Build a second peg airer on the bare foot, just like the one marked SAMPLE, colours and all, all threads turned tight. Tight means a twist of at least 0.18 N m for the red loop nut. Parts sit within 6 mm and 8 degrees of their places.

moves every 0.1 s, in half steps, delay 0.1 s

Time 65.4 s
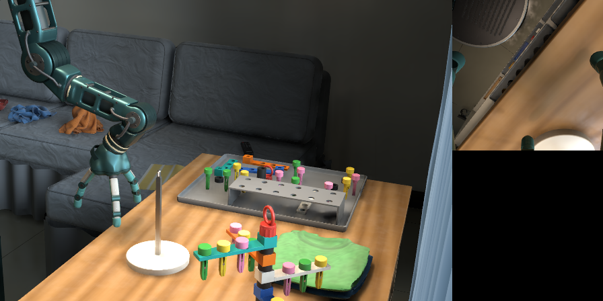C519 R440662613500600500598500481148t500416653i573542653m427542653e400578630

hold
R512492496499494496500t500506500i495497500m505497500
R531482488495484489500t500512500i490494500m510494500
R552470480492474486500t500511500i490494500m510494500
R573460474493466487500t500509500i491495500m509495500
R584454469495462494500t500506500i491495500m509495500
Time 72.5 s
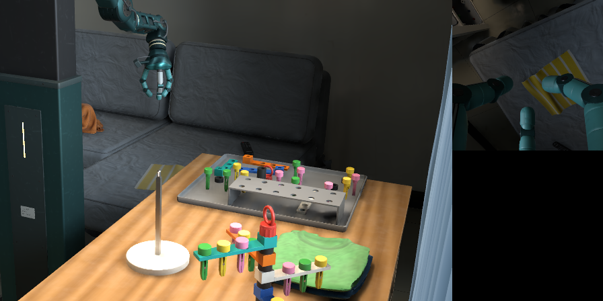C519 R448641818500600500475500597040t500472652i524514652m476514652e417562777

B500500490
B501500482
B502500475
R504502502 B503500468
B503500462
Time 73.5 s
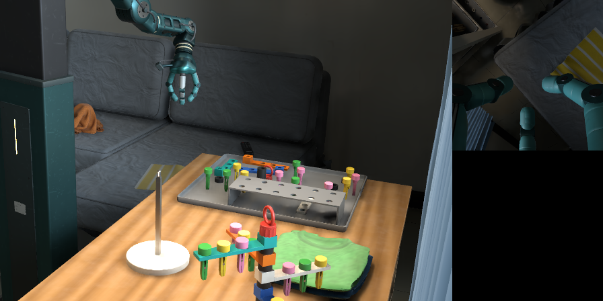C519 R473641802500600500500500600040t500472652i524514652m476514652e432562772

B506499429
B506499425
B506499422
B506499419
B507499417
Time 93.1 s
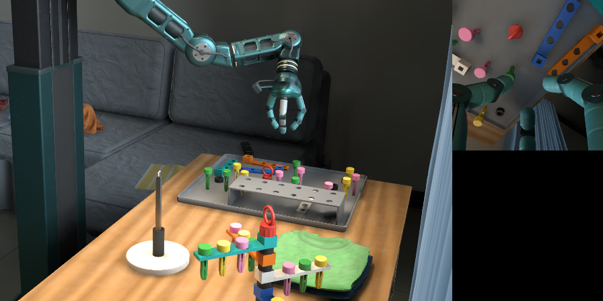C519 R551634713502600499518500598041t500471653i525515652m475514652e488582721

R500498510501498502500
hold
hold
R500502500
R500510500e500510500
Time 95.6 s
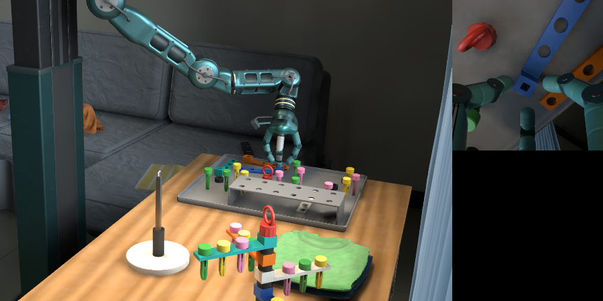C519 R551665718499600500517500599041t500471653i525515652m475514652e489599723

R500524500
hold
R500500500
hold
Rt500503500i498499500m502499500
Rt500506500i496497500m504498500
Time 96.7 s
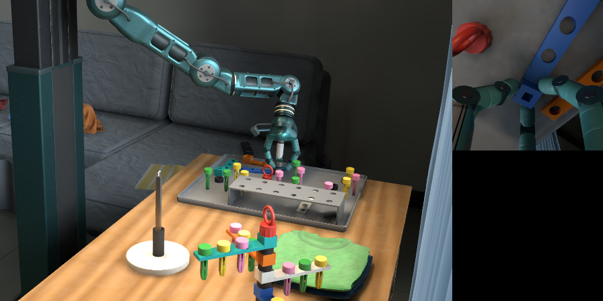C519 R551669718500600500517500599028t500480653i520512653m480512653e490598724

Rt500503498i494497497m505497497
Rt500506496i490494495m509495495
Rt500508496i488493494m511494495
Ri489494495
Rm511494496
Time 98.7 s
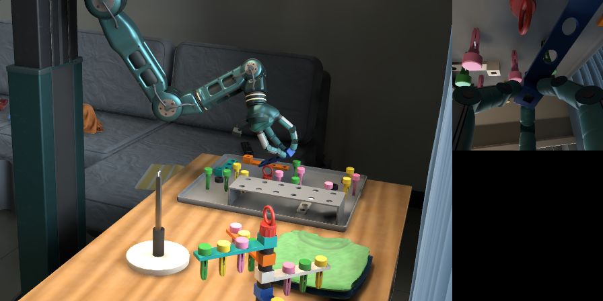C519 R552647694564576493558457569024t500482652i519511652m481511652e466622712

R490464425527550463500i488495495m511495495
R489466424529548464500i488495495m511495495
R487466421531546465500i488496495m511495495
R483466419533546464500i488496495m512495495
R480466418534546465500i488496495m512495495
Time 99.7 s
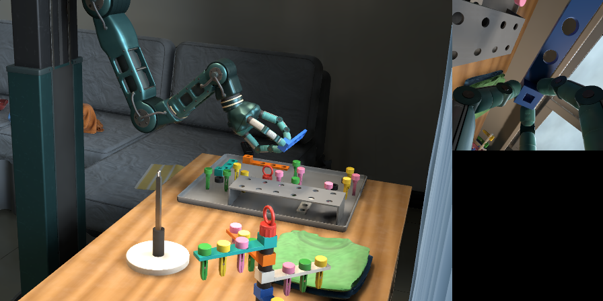C519 R543628650581542460534410474024t500482652i519511652m481511652e454626695

R461472415543544474500i488496495m512496495
R459474416544544476500i488496495m512496495
R456476418546544479500i488496495m512496495
R452476421546544482500i488496495m512496495
R449478423547544483500i488496495m512496495
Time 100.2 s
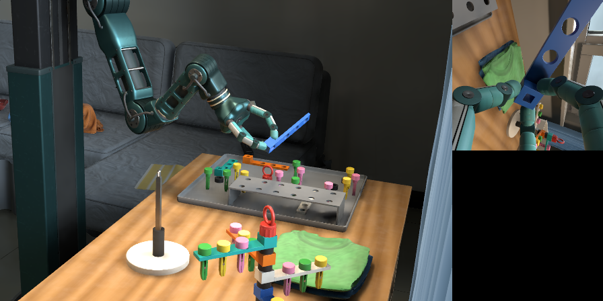C519 R531621627571545446496426433024t500482652i519511652m481511652e452624684

R450482428548544488500i488496495m512496495
R448482432547546490500i488496495m512496495
R447482434549548492500t500505498i488496495m512496495
R447484437547548493500i488496495m512496495
R447486440546548496500i488496495m513496495
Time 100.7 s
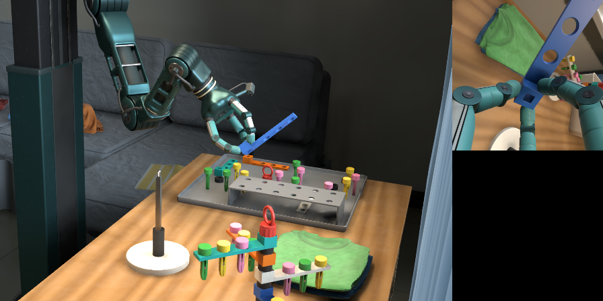C519 R517617609552564443457463418024t500482652i519511652m481511652e451617669

R445488441545548497500i488496495m513496495
R445488444546550499500i487496495m513496495
R445490448544550500500i487496495m513496495
R444492449542552499500i487496495m513496495
R442492451538554502500i487496495m513496495
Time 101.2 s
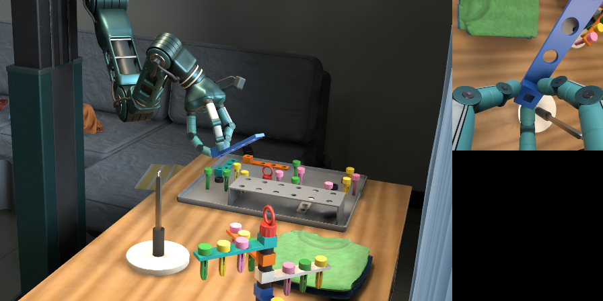C519 R501614594530585456422495438024t500482652i519511652m481511652e449608655

R440492452538554502500i487496495m513496495
R439494453537556503500i487497495m513496495
R437496457536556506500i487497494m513496494
R438496459535556507500i487497494m513496494
R436496460533556508500i487497494m513496494
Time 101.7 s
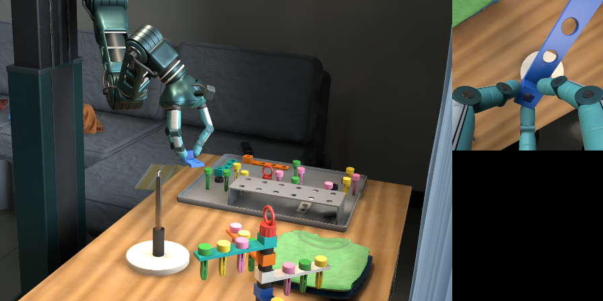C519 R484613582510597479401507485024t500482652i519511652m481511652e445597644

R439498463530552508500i487497495m512496495
R449498470525546507500i487497495m512496495
R466498480515530504500i487497495m512496495
Ri487497495m512496495
R497500500500502500500i487497495m512496495
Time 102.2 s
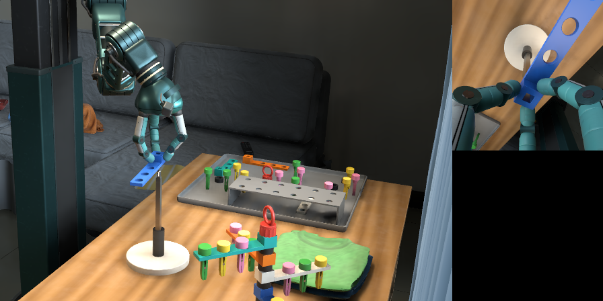C519 R471613575501600500403501524024t500482652i519511652m481511652e440586636

R501500502498500501500i487497495m512496495
Ri487497495m512496495
Ri487497495m513496495
R502502499i487497495m513496495
R506504498i487497495m512496495
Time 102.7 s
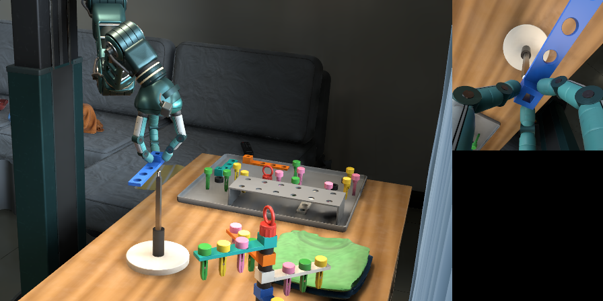C519 R471613575500600499403501524024t500482652i519511652m481511652e440586636

R508510497500502500500t500504498i487497494m513496494
R505520496i487497494m513496494
R502526499i487497495m513496495
R500528500i487497495m512497495
R500530500i487497495m512497495
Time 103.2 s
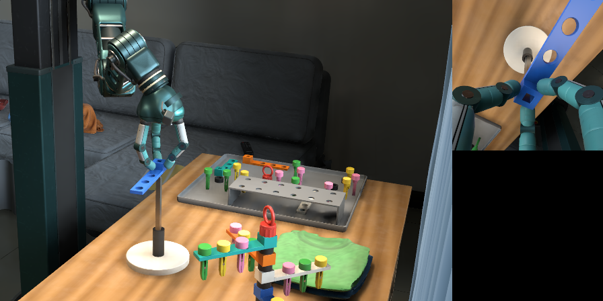C519 R472618574500600500403500525024t500482652i519511652m481511651e440587637

R500532500i487497495m512496495
R499542498i487497495m513496495
R499556498i487497495m512496495
R500568497t500504499i487497495m512497495
R500574497i487497495m513496495
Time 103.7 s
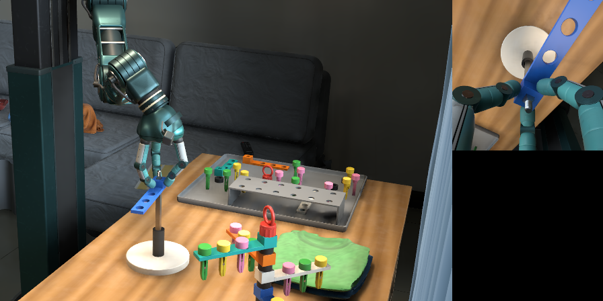C519 R473629575500600500403500525024t500482651i518511652m481511652e440592639

R499570498i487497495m513496495
R499562498i487498495m513496495
R499542498i487498495m513496495
R499520498i487498495m513496495
Ri487498495m513496495
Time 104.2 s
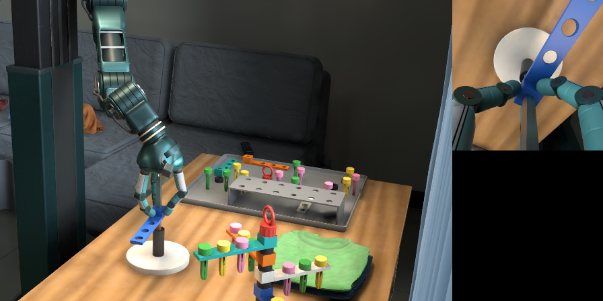C519 R473644575500600500403500525024t500482652i518510652m480511652e439597642

Ri487498495m513496495
Ri488497495m513496495
Rt500502499i494499498m506498498
R499502498t500499500i500500501m500500501
Ri501501500m499500500
R499500498t500498500i501501500m499501500
R499496498t500498500i502501499m499501499
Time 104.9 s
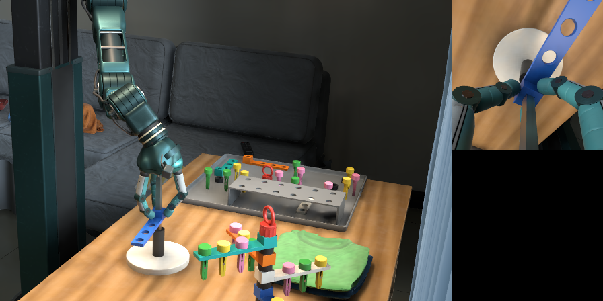C519 R473645575500600499403501525027t500481652i519511652m479512653e439597643

R499492498t500497500i503502500m498501499
R500476500t500497500m497501499
R500456500i501501500
R501432502t500497500
R501414502501500502500t500496500i501500500m501500500
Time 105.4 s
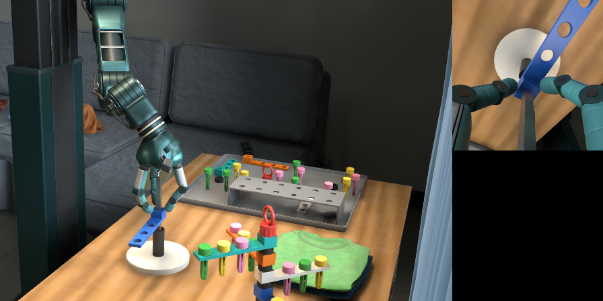C519 R472640574500600499403501525034t500477652i522513652m476514652e439596642

R506404501m502499500
R511406502m502499501
R539428509500498500500
R575460518499494498500
R600482526496494498500
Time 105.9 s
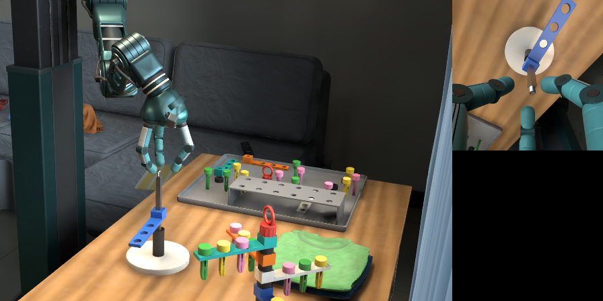C519 R476617575500600499403500525036t500474652i522513652m477513652e442587637

R608488530496494498500
R606488534496494498500
R601488538498494497500
R599488542498494497500
R597488546498494497500
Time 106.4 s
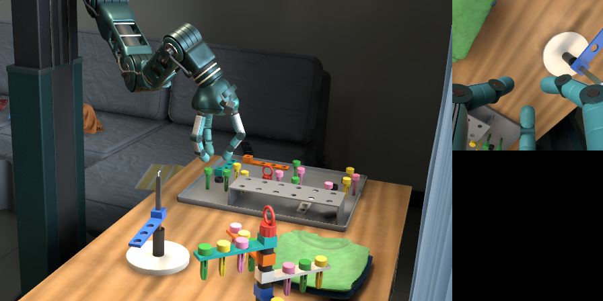C519 R503613583502600496402503519036t500473652i522513652m477513653e457584642

R598488550498494497500
R595488552498494497500
R593488556496494495500
R589488559496494495500
R587488563499494496500
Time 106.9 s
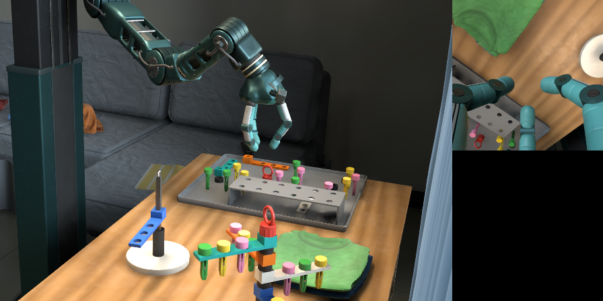C519 R529610596505600494401506513036t500473652i522513652m477513653e471581649

R585488567499494496500
R583490571499494496500
R583488573499494496500
R577488575499494496500
R574488578499496496500
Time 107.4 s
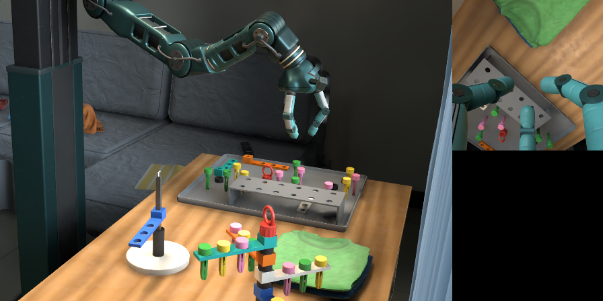C519 R552607614509599494401509508036t500473652i522513652m477513653e483577659

R571490582499496496500
R570488583499494496500
R567488585499494496500
R563488587499494496500
R560490590499494496500
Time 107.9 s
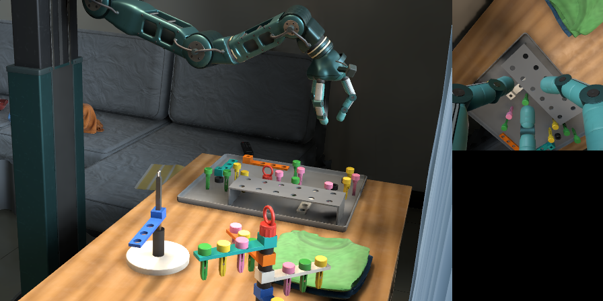C519 R571604636512599494401512503036t500473652i522513652m477513653e493573670

R557490592501494494500
R554490594501494494500
R550488597501494494500
R548488596502496496500
R544490599502496496500
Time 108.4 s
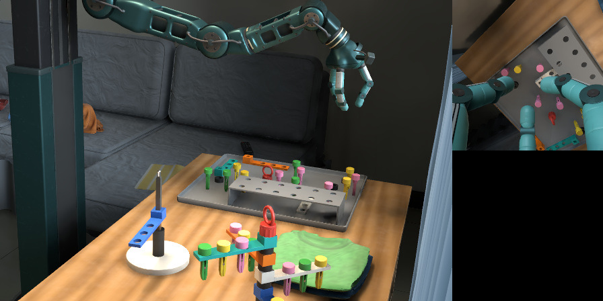C519 R587601661517598495401517498036t500473652i522513652m477513653e500569684

R540488599502494496500
R537490602502494496500
R531490591502496496500
R522492575500496497500
R515494548500496497500
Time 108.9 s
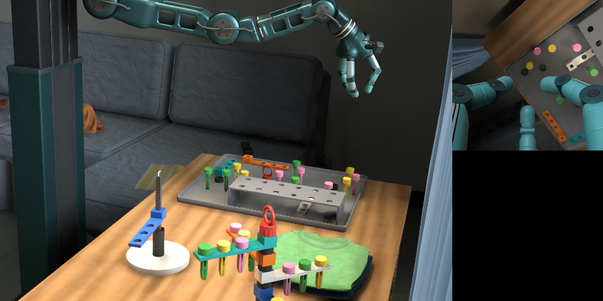C519 R597599687520598497402519494036t500473652i522513652m477513653e505562698

R507498520
hold
hold
hold
hold
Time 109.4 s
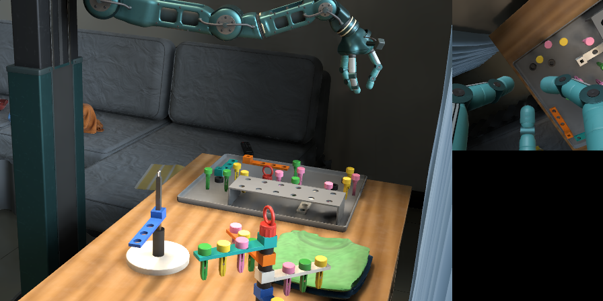C519 R599598693521598498402521492036t500473652i522513652m477513653e506560701

hold
R500506500e500508500
R500516500e500518500
R500528500e500528500
R500538500e500536500
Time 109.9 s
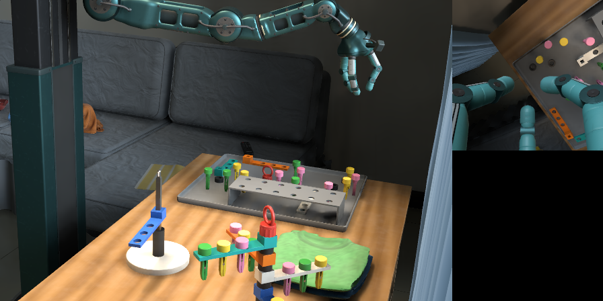C519 R599600693521598498402521492036t500473652i522513652m477513653e506562701

R500548500e498544501
R500550500e498546501
R500546500e500544500
R500540500e500542500
R500542500e500544500
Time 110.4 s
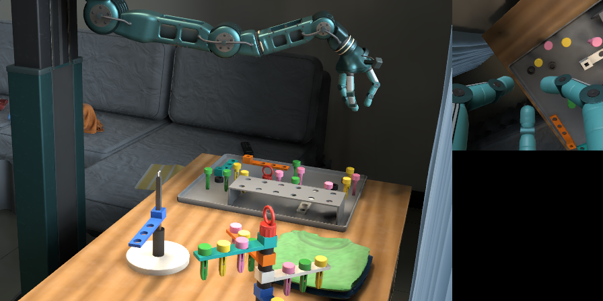C519 R599612693521598498402521492036t500473652i522513652m477513653e506573701

R500544500e500546500
R500548500e500548500
R500548500e500546500
R500546500e500546500
R500542500e500544500
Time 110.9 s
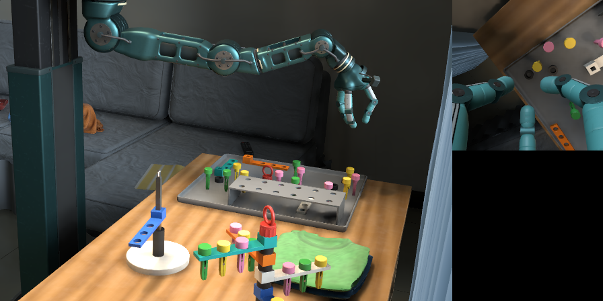C519 R599624693521598498402521492036t500473652i522513652m477513653e506585701

R498544501e500546500
R500540500e500542500
R500542500e500542500
R500542500e500544500
R500546500e500546500
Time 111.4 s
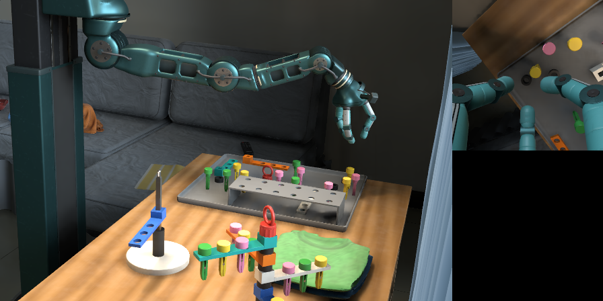C519 R599635693521598498402521492036t500473652i522513652m477513653e506597701

R500544500e500546500
R500540500e500544500
R500532500e500538500
R500522500e500526500
R500512500
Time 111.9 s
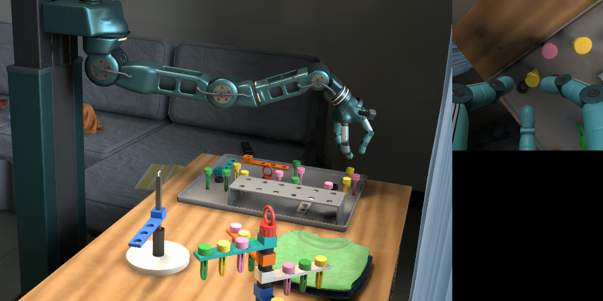C519 R599646693521598498402521492036t500473652i522513652m477513653e506608701

hold
hold
hold
hold
R500522500
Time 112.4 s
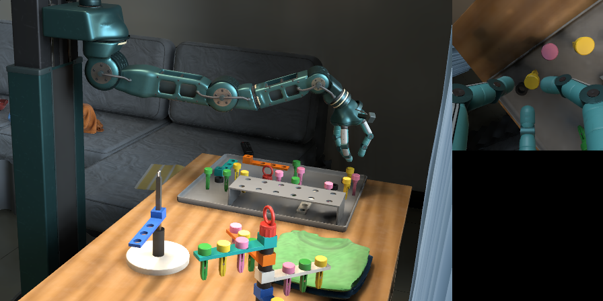C519 R599648693521598498402521492036t500473652i522513652m477513653e506610701

R500542500
R500554500
R502550499500502500500
R499530498
hold
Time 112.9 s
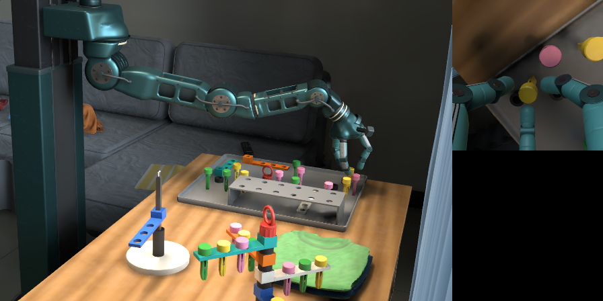C519 R599659693520598498402520493036t500473652i522513652m477513653e505614701

R500500500
hold
hold
Rt500502500i499499500m503498500
Rt500504500i497498500m505497500
hold
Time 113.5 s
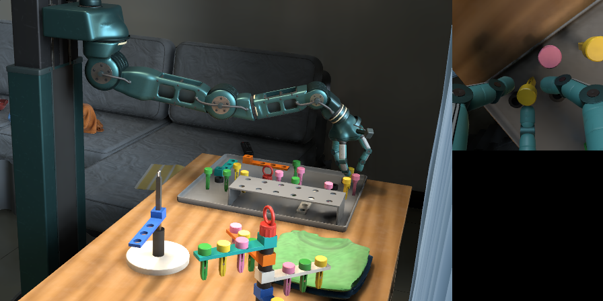C519 R599659693521598498402520493034t500474652i522513652m478512653e505615701

Rt500504501i497498501m505497500
Rt500504501i497498501m505497500
Rt500505500i496498500m505497500
Rt500506500i495497500m505497500
Rt500504500i497498500m503499500
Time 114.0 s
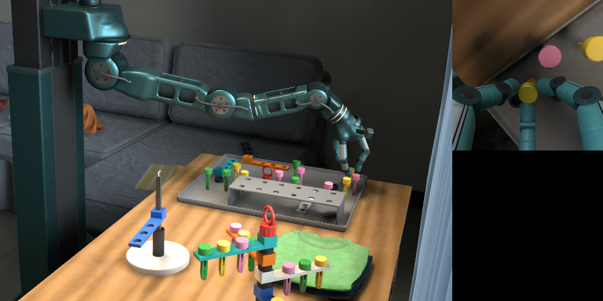C519 R599659693521598498402521493021t500481653i518510653m485509653e505615701

Rt500504498i495497497m505497497
Rt500507496i491495495m509495494
Rt500509495i488493493m512493493
hold
Rm511494494
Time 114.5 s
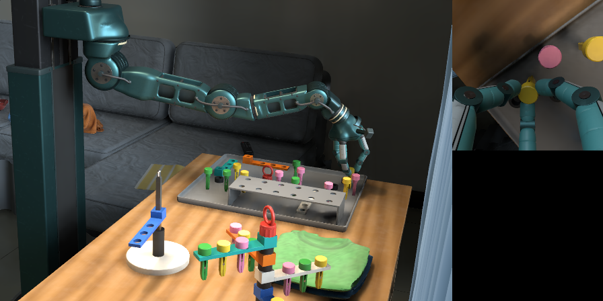C519 R599659693521598498402521493018t500483652i516510652m486508652e505615701

hold
hold
R487480489
R474462477500500503500
R448458456501502504500
R428462441499504506500
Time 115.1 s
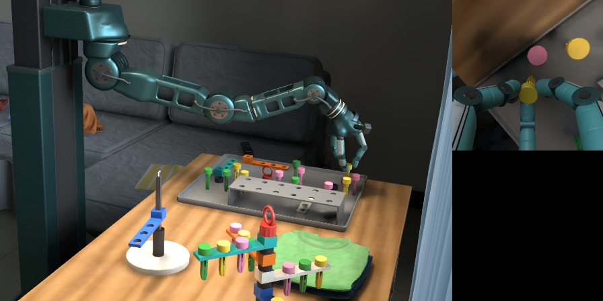C519 R595654690520598498402520493018t500483652i516509652m487508652e504618700

R415468433499506506500
R413468435500506507500
R412470433501506509500
R412472433500506510500
R412474433500506510500
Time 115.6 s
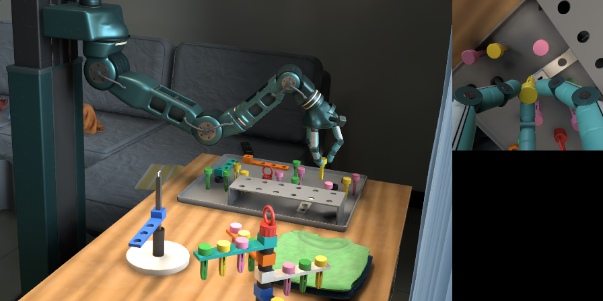C519 R573645673516599497401516498018t500483652i516509652m487508652e498632690

R412478433501506509500
R413482427501506509500
R416490422501506509500
R423498418503508510500
R427506412503508510500
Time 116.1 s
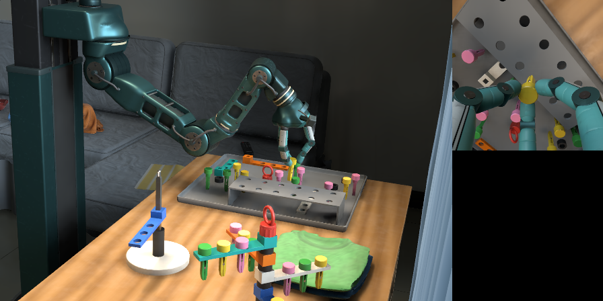C519 R550640654509600497400509504018t500483652i516509652m487508652e491636677

R433514410503508510500
R440516410504508509500
R452494421501506504500
R463462438496506498500
R478426466492504489500
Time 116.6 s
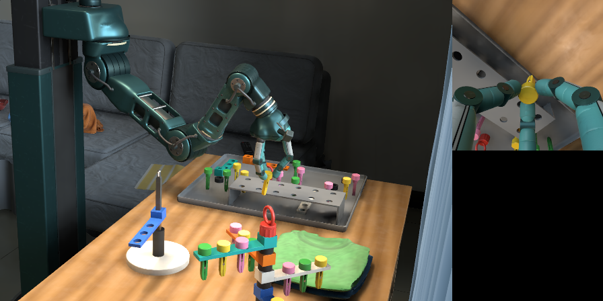C519 R534641631503600498401503511018t500483652i516509652m487508652e482635663

R490402490489500485500
R499390498487500485500
R498392494487500485500
R494398472491498487500
R490406448493496490500
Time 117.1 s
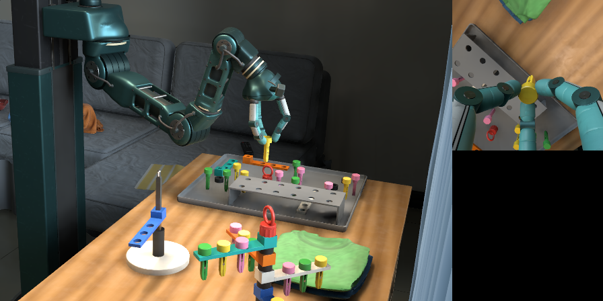C519 R532615627516598488402517510018t500483652i516509652m487508652e484622657

R484418427495494494500
R482430414498494497500
R476438409500494497500
R469444409498494497500
R460452408496492495500
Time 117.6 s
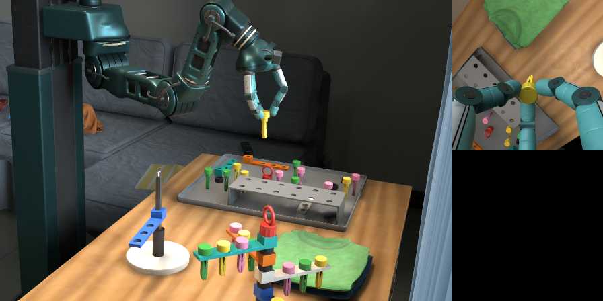C519 R527595606520597487402521505018t500483652i516509652m487508652e476599645

R452462406496492495500
R440478407495492496500
R431494412495492496500
R424512419495492496500i488494494m511495494
R420528430496492498500i488494494m511495494
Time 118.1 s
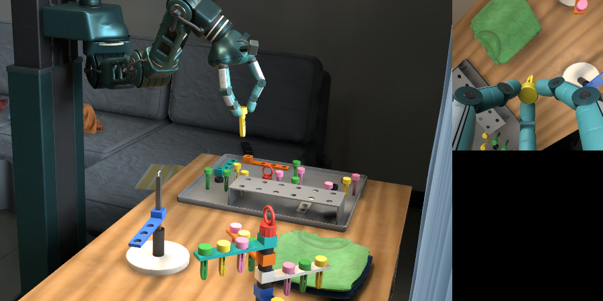C519 R512589582524596485403524497018t500483652i516509652m487508652e460580637

R418544441499494498500i488494494m511495494
R416556452500494500500i488494494m511495494
R417566461500494500500i488495494m511495494
R419572470503494500500i488495494m511495494
R421578476503494500500i488495494m511495494
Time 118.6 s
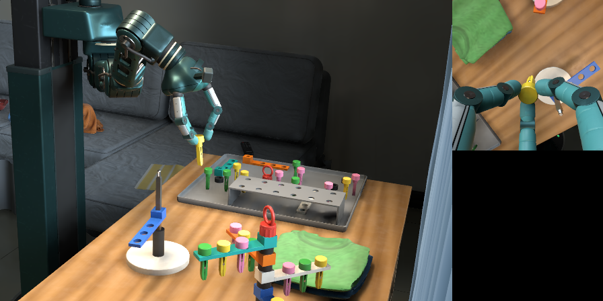C519 R490602569526595486404525491018t500483652i516509652m487508652e445586629

R423580482503494500500i488495494m511495494
R425582485503494500500i488495494m511495494
R430582489503494500500i488495494m511495494
R440572492503496500500i488495494m511495494
R452556495503498500500i488495494m511495494
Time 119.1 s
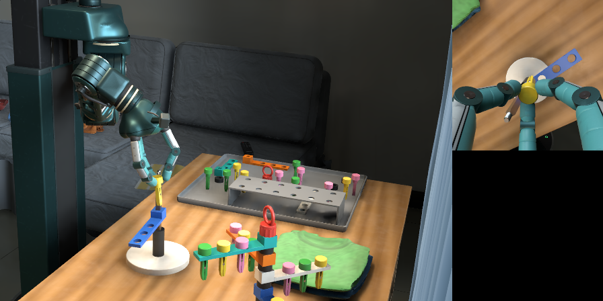C519 R470624564527596490404525486018t500483652i516509652m487508652e432602626

R474530499i488495495m511495495
Ri488495495m511495495
Ri488495495m511495495
Ri488495494m512495494
R500500500i488495494m512495494
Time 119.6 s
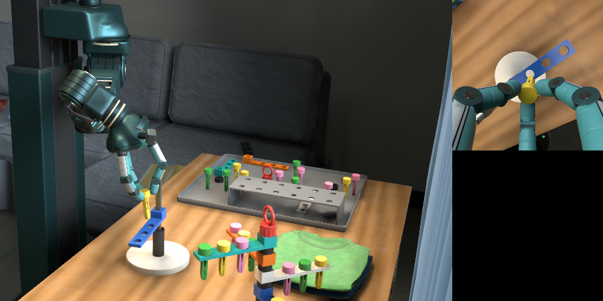C519 R466629564527596491404525486018t500483652i516509652m486508652e428608626

Ri488495494m512495494
R498502501498500497500i488495494m512495494
R497504507494500492500i488495494m512495494
R497512510494500492500i488495494m512496494
R499520508495500494500i488495494m512496494
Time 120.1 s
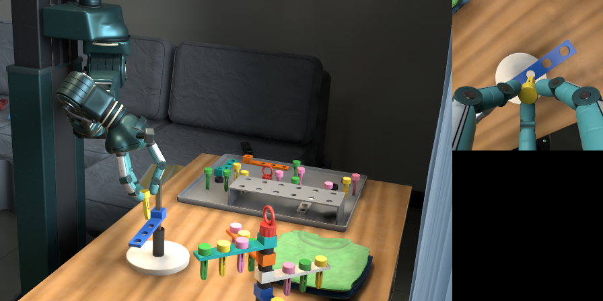C519 R465630565530595488405528485018t500483652i516509652m486508652e428611626

R502526503498500494500i488495494m512496494
R504530499i488495494m512496494
R506532498i488495494m512496494
R506534498i488495494m512496494
R508540497i488495494m512496494
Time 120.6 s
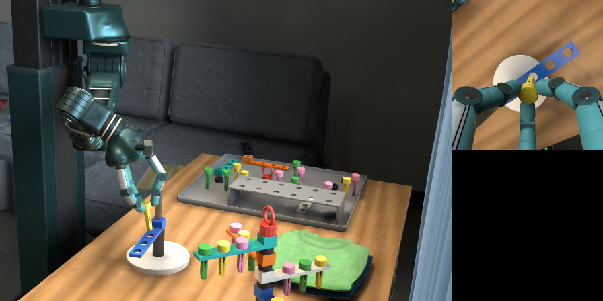C519 R466638565533593487406531485018t500483652i516509652m487508652e427620628

R508544497i488495494m512496494
R506538498i488495494m512496494
R503518498i488495494m512496494
Ri488495494m512496494
Ri488495494m512496494
